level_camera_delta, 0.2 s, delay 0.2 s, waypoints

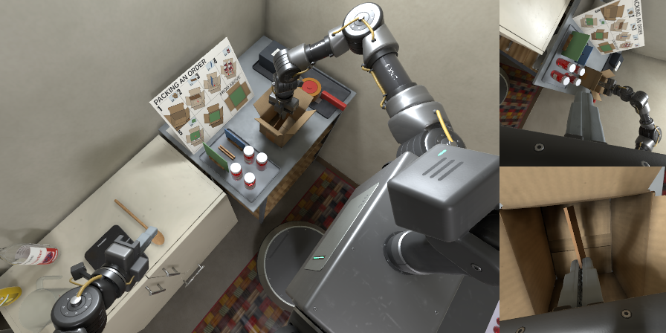R 119 925 586, 6 100 -4, 82 -7 -56, 2. L -254 619 67, 23 64 73, 19 -77 61, 0. Base. Camera 1036, -2 93 36, 100 2 0

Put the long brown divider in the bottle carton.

R499524499500500499501 L499501500 B500500500
